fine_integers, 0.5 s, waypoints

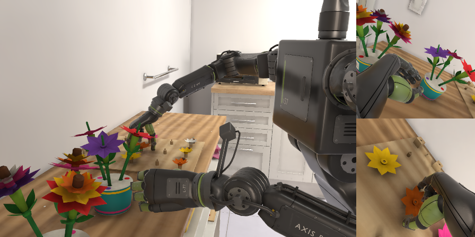R 488 -396 24, -1 1 -100, 99 13 -1, 48, tips 15 3 125, 15 89 126, 6 44 74, -10 40 66, -21 39 59. L 448 140 130, 30 -87 -40, -95 -25 -16, 11, tips 15 -34 124, 21 -60 125, 4 -60 125, -12 -60 122, -28 -62 109. Base. Camera 442 786 419, -7 -97 -23, -100 7 1
48848,-39611,2421,-20679,-23482,7,4765,1519,343,12484,1480,8859,12563,616,4357,7408,-1025,4001,6563,-2131,3913,5925,44794,14004,13023,17023,-14641,12694,1106,1469,-3360,12427,2103,-5952,12545,410,-5980,12490,-1249,-6014,12178,-2782,-6214,10929,0,0,0

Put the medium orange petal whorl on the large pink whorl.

48843,-39642,2435,-20689,-23480,12,3085,1520,1481,12486,1483,7704,12566,618,4364,7361,-1030,4000,6568,-2096,3916,5937,44806,13997,13010,17024,-14638,12690,1094,1469,-3369,12427,2100,-5920,12572,412,-5988,12488,-1251,-6009,12180,-2775,-6211,10930,-7,-7,0
